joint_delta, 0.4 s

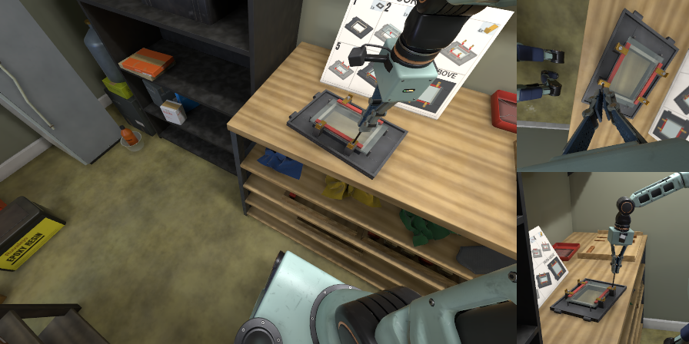R joints -46 2 -27 111 -1 59 -100, 432 131 1022, 15 2 -99, 87 48 14, 4. Torso joints 271. Base. Head 30 58. Camera -21 170 1393, 46 27 -85, 51 -86 0

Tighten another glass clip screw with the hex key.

R487582442408568598443496 B500500500
